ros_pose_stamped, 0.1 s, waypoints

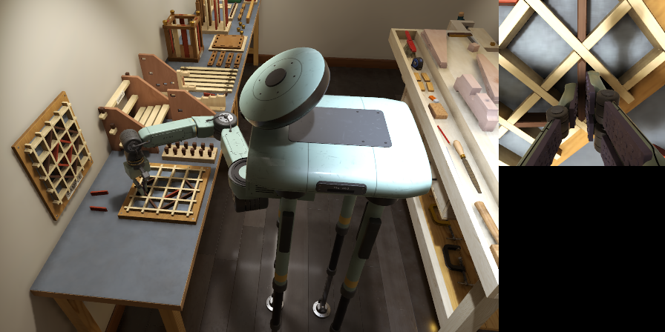R 683 -159 48, 3 2 -100, 71 70 3, 7. Base. Camera 129 834 1133, 9 -73 -68, -99 -11 -1
pose: {position: {x: 0.6829, y: -0.1594, z: 0.0477}, orientation: {x: 0.384, y: 0.923, z: 0.013, w: 0.008}}
gripper: {position: 0.0073}
base: {forward: 0.0000, left: 0.0000, turn_left: 0.000}

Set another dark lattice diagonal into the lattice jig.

pose: {position: {x: 0.6829, y: -0.1598, z: 0.0487}, orientation: {x: 0.384, y: 0.923, z: 0.013, w: 0.009}}
gripper: {position: 0.0174}
base: {forward: 0.0007, left: -0.0006, turn_left: 0.000}
